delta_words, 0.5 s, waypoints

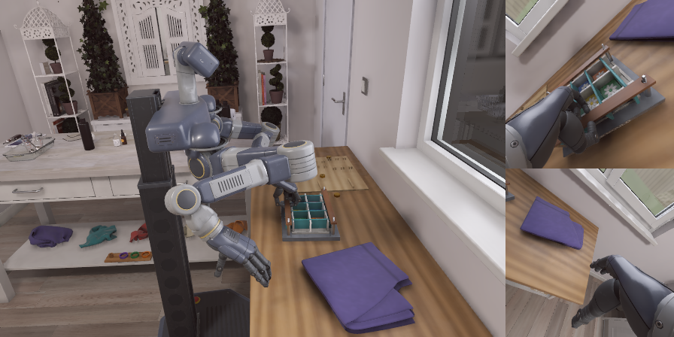R -56 553 649, 0 100 0, 99 0 -14, 96, tips 15 -12 123, 21 106 124, 4 106 125, -13 107 122, -28 104 102. L 101 689 1190, 0 100 0, -100 0 6, 9, tips 18 -30 107, 18 -63 108, 6 -45 63, -10 -43 56, -22 -42 51. Base. Camera 755, -2 40 92, 100 5 0

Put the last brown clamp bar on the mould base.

L up 4 near 1 tipaway 0 open 7t500504501i500495500m500500500r500500500l500500500 B500500500
